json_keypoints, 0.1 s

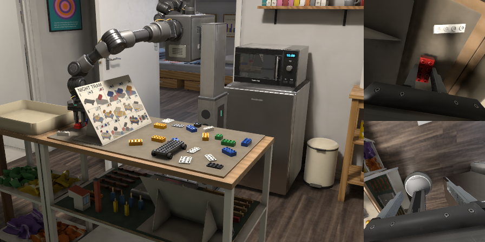R 404 -215 351, 0 0 -100, 0 -100 0, 110. L 316 746 49, 0 0 -100, 99 10 0, 31. Base. Camera -1041 2143 637, 45 -84 -29, -88 -47 0
{"right": {"points": [403.7, -214.6, 471.3, 403.8, -149.7, 351.3, 403.6, -279.7, 351.3]}, "left": {"points": [316.6, 746.7, 168.7, 341.5, 748.9, 48.6, 291.2, 743.7, 48.7]}, "base": [0.0, 0.0, 0.000]}

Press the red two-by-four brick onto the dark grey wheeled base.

{"right": {"points": [403.7, -215.4, 471.2, 403.8, -150.4, 351.2, 403.6, -280.4, 351.2]}, "left": {"points": [330.6, 711.0, 194.0, 349.1, 710.9, 73.7, 308.7, 708.7, 74.3]}}
